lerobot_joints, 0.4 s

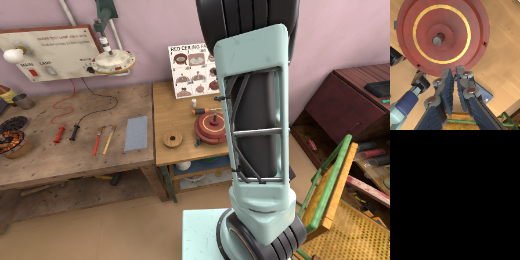R joints -30 27 -44 105 22 57 92, 490 -36 176, -1 0 -100, 91 -42 -1, 7. Torso joints 419. Base. Camera -5 132 669, 62 -2 -78, -4 -100 0
{"j1.pos": -30.0, "j2.pos": 27.1, "j3.pos": -43.5, "j4.pos": 105.1, "j5.pos": 21.7, "j6.pos": 57.1, "j7.pos": 92.3, "grip.pos": 5, "t1.pos": 418.8, "forward.pos": 0.0, "left.pos": 0.0, "turn_left.pos": 0.0}

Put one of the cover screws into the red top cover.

{"j1.pos": -37.4, "j2.pos": 29.9, "j3.pos": -41.1, "j4.pos": 97.1, "j5.pos": 21.6, "j6.pos": 61.9, "j7.pos": 103.0, "grip.pos": 0, "t1.pos": 418.8, "forward.pos": -0.1, "left.pos": 0.1, "turn_left.pos": 0.0}
